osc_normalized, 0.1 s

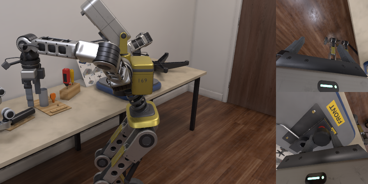R -116 -713 822, 1 0 -100, -30 95 0, 51. L 388 382 1086, 0 0 -100, 0 -100 0, 110. Base. Camera 108 1427 1528, -10 -92 -38, -99 10 2

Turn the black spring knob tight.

[0.000, 0.000, 0.000, 0.003, 0.006, -0.319, 0.12, 0.000, 0.000, 0.000, 0.000, 0.000, 0.000, -1.00, 0.000, 0.000, 0.000]
